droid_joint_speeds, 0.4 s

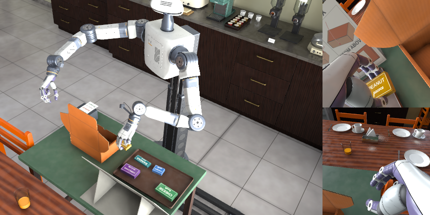R joints 82 34 -90 65 100 -37 26, 731 -119 263, -7 53 -85, 99 14 0, 26, tips 15 26 125, 24 67 125, 6 67 125, -10 40 66, -21 39 60. L joints 11 39 -23 118 12 -86 52, 499 281 134, 0 1 -100, -94 -33 0, 40, tips 15 -17 124, 23 -73 125, 7 -73 125, -10 -43 56, -22 -42 51. Torso joints 805. Base. Camera 1167 1436 1445, -48 -62 -62, -82 57 7

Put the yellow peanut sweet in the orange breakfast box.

[0.00, 0.00, 0.00, 0.00, 0.00, 0.00, 0.00, 0.73, 0.000, 0.000, 0.000, 0.000, 0.000, 0.000, 0.000, 0.000, 0.000, 0.000, 0.000, 0.000, 0.000, 0.000, 0.000, 0.40, -0.51, -0.41, -0.35, -0.33, -0.16, 0.09, 0.73, 0.000, 0.000, 0.000, 0.000, 0.000, 0.000, 0.000, 0.000, 0.000, 0.000, 0.000, 0.000, 0.000, 0.000, 0.000, 0.000, 0.000, 0.000, 0.000]
